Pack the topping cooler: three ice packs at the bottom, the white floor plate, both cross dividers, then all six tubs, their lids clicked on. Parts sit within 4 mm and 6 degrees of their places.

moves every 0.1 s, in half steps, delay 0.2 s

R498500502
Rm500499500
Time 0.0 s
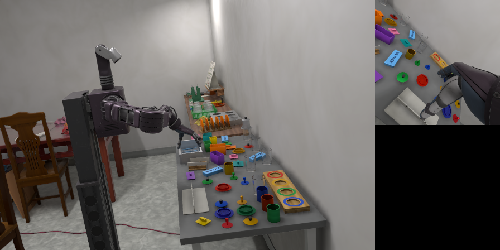C515 R487625629500600500599500513080t513490603i518589604m503590605r489590602l476588586e456573559

Ri498500500m500484499r500491501l500498501
Ri496500500m500463488r500464495l502480506
R500498502i496500500m501453468r502446473l505455497
Ri497500500m502465463r502457456l506449473
Rl503468461
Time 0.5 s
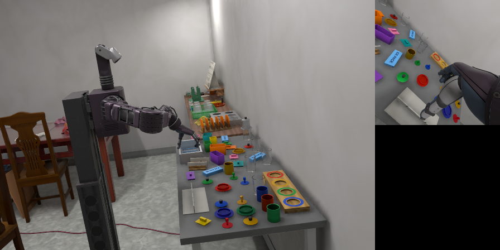C515 R487625629500600500599500513073t513490603i515589604m503562599r489565601l477575591e456573559

Rl502490471
Rm500499494l500500486
Rr500500496l501500495
Rm500500497r500500498l500500498 B502502500
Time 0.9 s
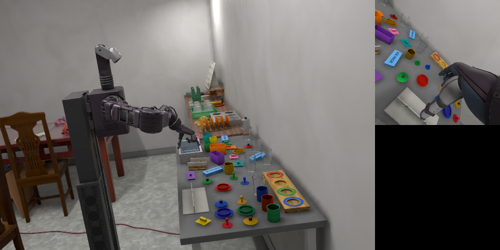C515 R487625629500600500599500512060t513489603i513589604m505536566r491533560l482533554e456573559

Rr500500498l500500499 B507508500
Rr500500499 B514517500
B521526500
B528534500
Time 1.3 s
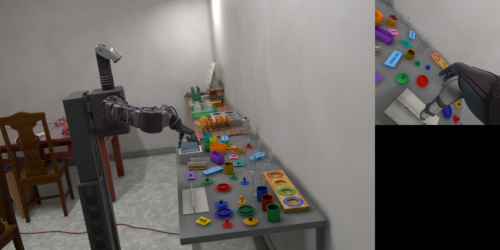C515 R488625631500600501599500512060t513489603i513589604m505536563r491533557l482533551e457573560

Rr500501499 B533540500
B537545500
B540549500
B542551500
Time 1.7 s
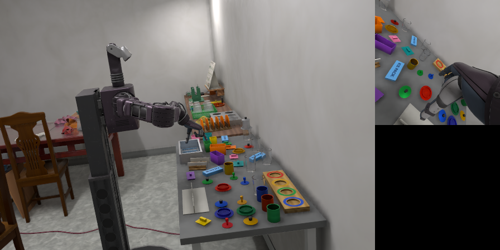C515 R499625648500600500599500513060t513489603i513589604m505536563r491534556l482533550e467573576

B543553500
B542552500
B541550500
B538546500
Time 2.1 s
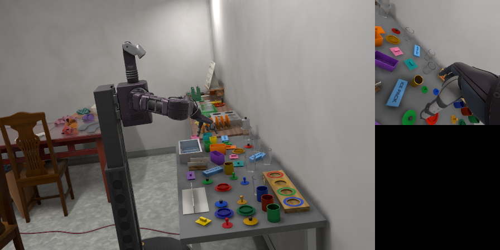C515 R515625673500600500599500513060t513489603i513589604m505536563r491534556l482533550e482573599

B535542500
B530536500
B524529500
B517521500
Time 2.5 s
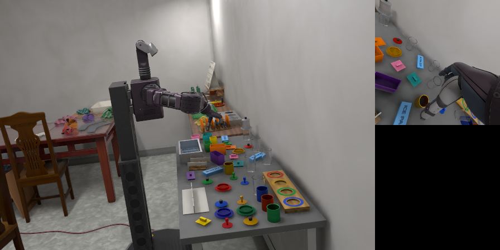C515 R528625694500600500599500512060t513489603i513589604m505536563r491534556l482533550e495573621

B510513500
hold
hold
hold
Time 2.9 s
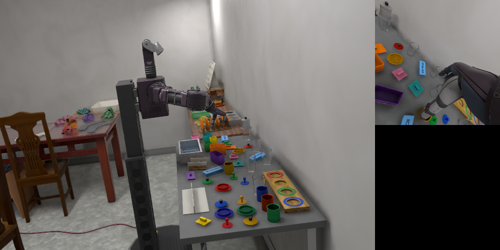C515 R534625703500600500599500512060t513489603i513589604m505536563r491534556l482533550e502573631

hold
hold
hold
hold
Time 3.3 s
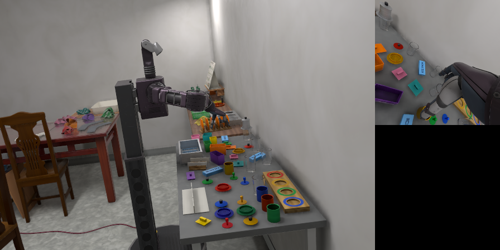C515 R533625702500600500599500512060t513489603i513589604m505536563r491534556l482533550e502573632

hold
hold
R498504502
R500518504e500518500
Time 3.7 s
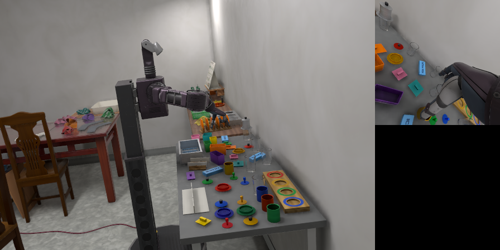C515 R533625702500600500599500512060t513489603i513589604m505536563r491534556l482533550e502573632

R500534504e500534500
R500548502e498548498
R498556500e496554498
R498554500e498552498
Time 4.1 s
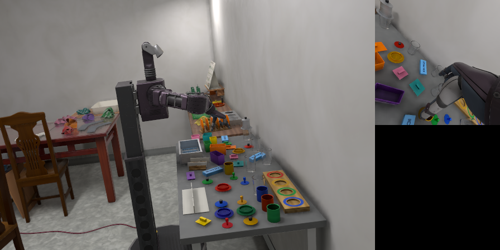C515 R533630702500600500599500512060t513489603i513589604m505536563r491534556l482533550e502577632

R498548502e498548498
R500546502e498546498
R500548502e498548500
R500540502e498542498
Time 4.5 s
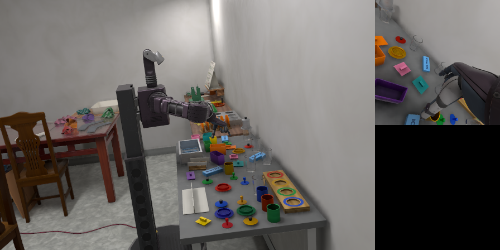C515 R533641702500600500599500512060t513489603i513589604m505536563r491534556l482533550e502587632

R498528502e498536498
R498514502
hold
hold
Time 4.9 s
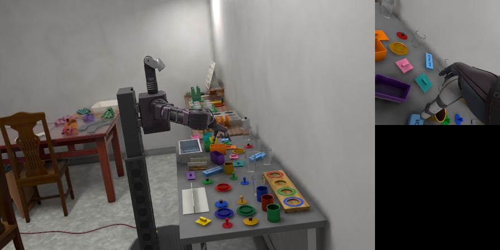C515 R533649702500600500599500512060t513489603i513589604m505536563r491534556l482533550e502596632

hold
hold
R517508509500510500500t500504501i500496501e519490516
R539516517500522500500t500512501i500489501e541476535
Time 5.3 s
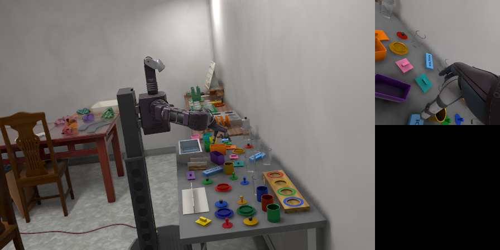C515 R533649702500600500599500512060t513489603i513589604m505536563r491534556l482533550e502597632

R564526525500536500500t500512501e563466561
R584532531498546500500t500506500
R594536533498550500500t500504500i500496500e571472598
R598538534500554500500t500506500i500493500e566472609
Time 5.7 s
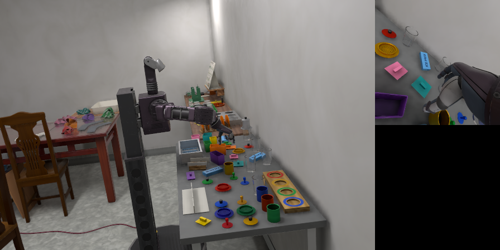C515 R543653705500600501600500494044t513501605i513578605m505536563r491534556l482533550e509593639

R596536534500554498500t500516500i500484500m500500498r500500498l501500498e556476611
R598536534498554498500t500501500i499500500m500501500r501500500l501500500e549480622
R598538534498554500500i500505500m500500501r500500501e540496630
R596536534500554498500m500500501r500500501e529522621
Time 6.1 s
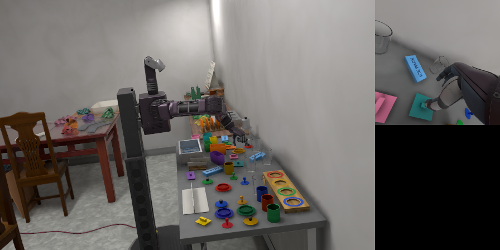C515 R563661712499600500591501458029t513510605i513567605m505536562r491534555l482533550e523587660

R582540532500546498500
R564546525500536498500
R539548515500524500500
R515544507
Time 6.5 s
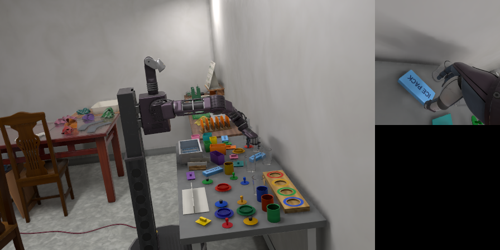C515 R581669718500600500571500429038t513505605i513575605m505537563r492534556l483533550e529591684

R502532502500504500500
R498518502
hold
hold
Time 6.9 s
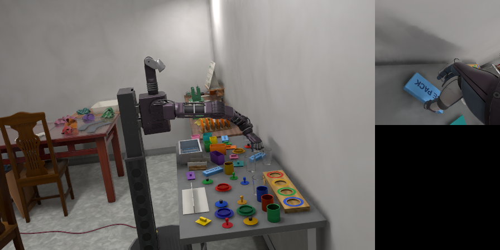C515 R585676719499600500564500423039t513504605i513575605m505537563r492534556l483533550e529600693

hold
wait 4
R496498502
hold
hold
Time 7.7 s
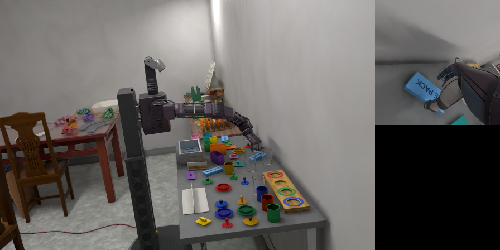C515 R585677720499600500564500424039t513504605i513575605m505537563r492534556l483533550e529601693

R498498502
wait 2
R496514502500498498500
R496528502t500505500i500494500
R496532502
R498524502i500494500
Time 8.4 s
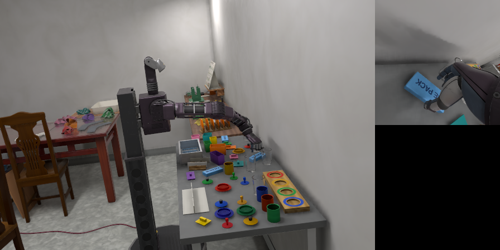C515 R585677720500600500565500424039t513504605i513575605m505537563r492534556l483533550e529601693

R498514502t500503500i500495500
Rt500503500i500495500
Rt500504500i500495500
Rt499500500i500499500
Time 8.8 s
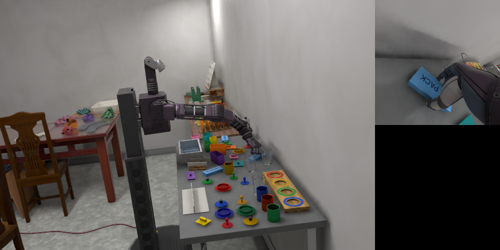C515 R585683720500600500565500424030t513509605i513568605m505537563r492534556l483533550e528605694

Rt500508499i500492499m500500499r500500499l500500499
Rt501516498i501484498m500500497r500500497l500500498
Rt502522496i502479496
Rm500500497l501500498
R498496502t502524495i503478494m500500497r500500498l501500498
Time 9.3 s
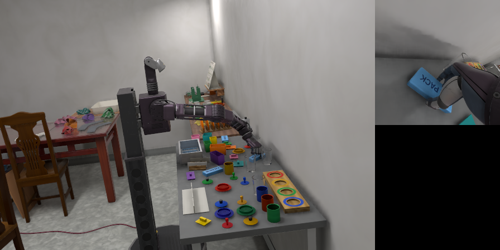C515 R585683720500600500565500424027t512511604i512565605m505537561r492534554l482533549e528606694

R498490502r500500498
R498470500m500500497r500500498l500500498e504474494
R496448502500498500500e505458484
R483424511500488500500m500500497r500500498l500500498e506436472
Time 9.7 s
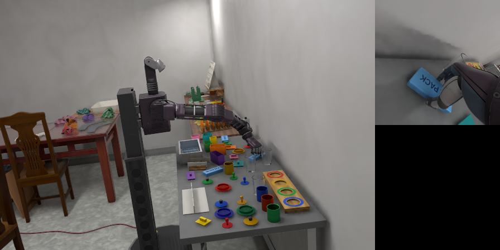C515 R585682720500600500565500424026t513511604i513564605m505537557r492534552l483533547e528605694

R466414523500476500500
R439430539500458500500e498412472
R414456553500442500500t502523495m500501498r500501498l500501499e495422482
R399478560498434502500
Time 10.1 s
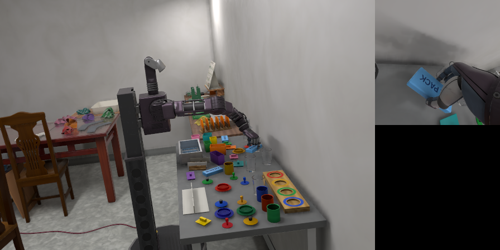C515 R580667723501600500574500432026t513512604i513564605m505537554r492533550l482533545e529593689

R399488564500430502500
R399494564500428502500
R397494564500428500500
R397494566500430500500r499501499l500501499
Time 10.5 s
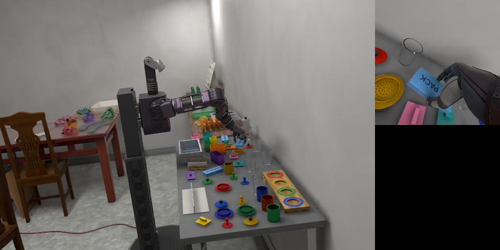C515 R561663735500600500596500473027t513512604i513564605m505538553r492534548l482534544e529581686

R394494568500428502500
R397494566500430502500
R397496566502428502500e503518512
R397496566502428502500e505532508
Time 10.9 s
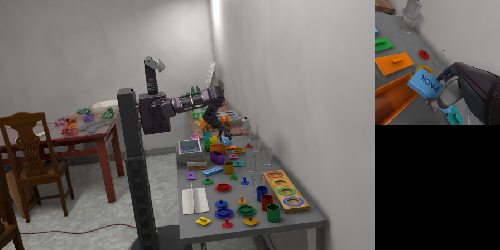C515 R540662748500600500597500523027t513512604i513564605m505538553r491535547l482535543e528579687

R397496566500428502500e505548514
R397496566500428500500e504550520
R399496566502430500500e501530536
R399496566502430500500e498506554
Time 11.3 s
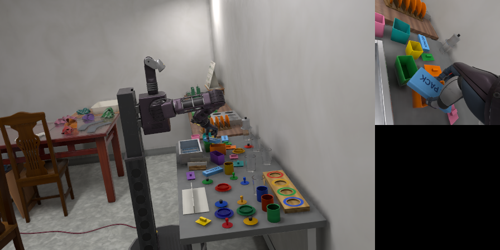C515 R519661761500600499574500567027t513512604i513564605m505538553r491535547l482535543e529584691

R399496564500430500500
R403496563500432502500
R407498559500436502500
R424498548500446500500e488504555
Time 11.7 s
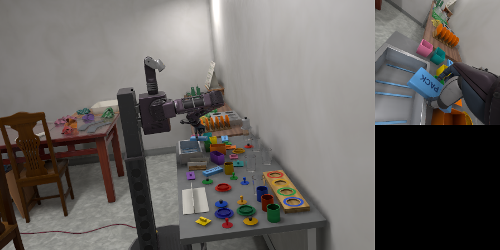C515 R499660774501600500533500594027t513512604i513564605m505538553r491535547l482535543e529588701

R441498538500460500500e491520537
R466498521502476502500e497522514
R483498511502488502500e500518502
hold
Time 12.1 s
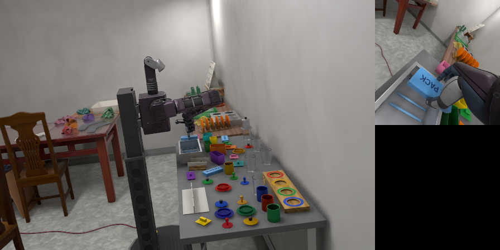C515 R484660783500600500499500600027t513512604i513564605m505538553r491535547l482535543e526588713

hold
hold
hold
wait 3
R500502500
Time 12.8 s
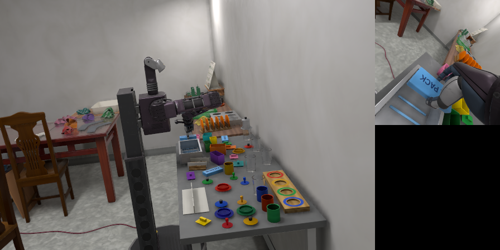C515 R484660784500600501496499600027t513512604i513564605m505538553r491535547l482535543e526590713

hold
R498500500
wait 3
R500514500498500500500e502520498
R502530502498500502500e503546490
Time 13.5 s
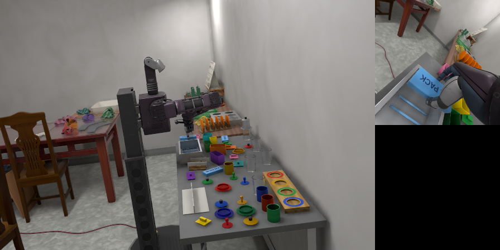C515 R484660784500600501496499600027t513512604i513564605m505538553r491535547l482535543e526591713

R502542502e501566486
R502546500e497570486
R498548500e493574485
R498546500e489572485
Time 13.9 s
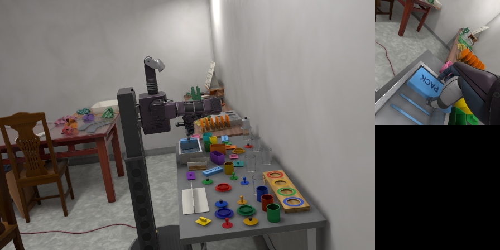C515 R484667784499600500496500600027t513512604i513564605m505538553r491535547l482535543e526598711

R498544500e489558489
R498540500
R498532502
R500524502
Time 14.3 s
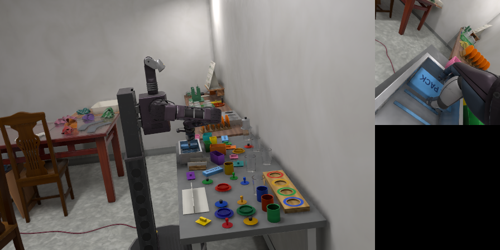C515 R484676784499600500496500600027t513512604i513564605m505538553r491535547l482535543e525612709

R500514500
R500506500
hold
hold
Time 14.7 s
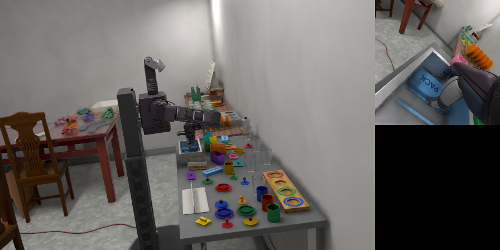C515 R484680784499600500496500600027t513512604i513564605m505538553r491535547l482535543e524616708

hold
Rt501512498i501489498
R498498500t500501500i500499500
Rt500498500i500502500
R498494500t500496500i500504500
R500478500t500494500i500506500m500499502r500500501l500500501
R500456500t500496500i500506500m500499506l500499503
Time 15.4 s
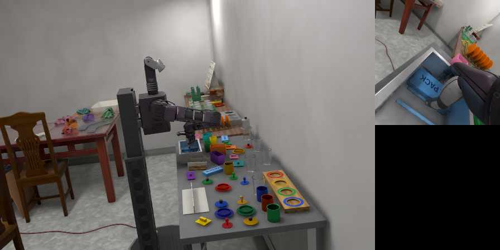C515 R484680784499600500496500600030t513510604i513567605m505538553r491535547l482535543e524617708

R500428500t500498500i500503500m500499507r500499505
R500408496m500500506r500499504l501499504
R506408474498496500500t500501500m500500504l501499503e520418477
R514420449498492500500t500498500i500502500r500500502l501499503e520414451
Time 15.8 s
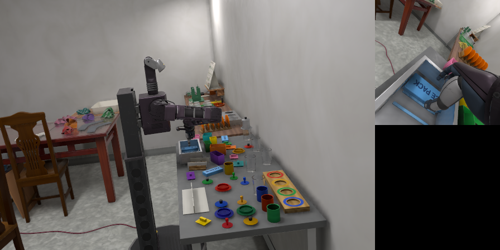C515 R484669784499600500496500600036t513505604i513572605m505536559r491534550l482534546e525611708

R522450421500490500500e516434419
R528478404500488500500m500500501r500500502e510458394
R532496394500486500500l500500501e501466380
R530502396500486500500r500500502
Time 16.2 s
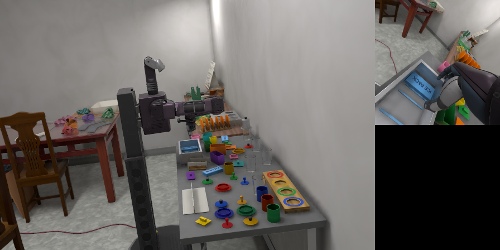C515 R488656772499600500491500600038t513504604i513574605m505536562r491534553l482532549e529595699

R530506396498486500500
R530508396498486500500
R532510396498486500500
R532512396498486500500e456456398
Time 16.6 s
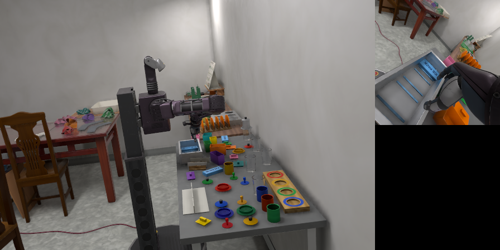C515 R494656750500600500481500598039t513503604i513574605m505536562r491534555l482532550e528589674

R532514396498486500500e446480395
R532516398500486500500e436508393
R532518398500486500500e424536390
R530520398498486500500e416556397
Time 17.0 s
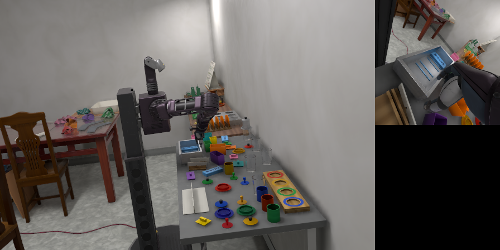C515 R501659728500600500471500596039t513503604i513574605m505536562r491534555l482532550e519581653

R528522396498486500500e411556409
R528524398498486500500e421538432
R530526398498486500500
R532528402498486500500t500501500
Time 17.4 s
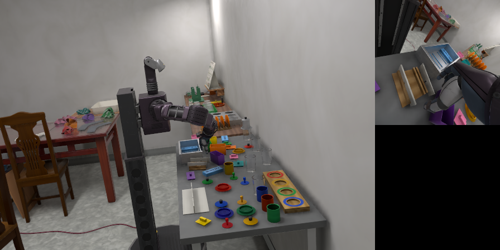C515 R507663707500600500463500593039t513503604i513574605m505536562r491534555l482532550e502590631

R529534414498486500500
R524540430498488500500
R515542457
R508540479
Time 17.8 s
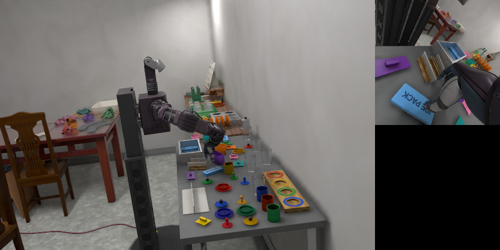C515 R513669688500600500455500589039t513504604i513574605m505536562r491534555l482532550e490595623

R502528496
R500516500
R498506502
hold
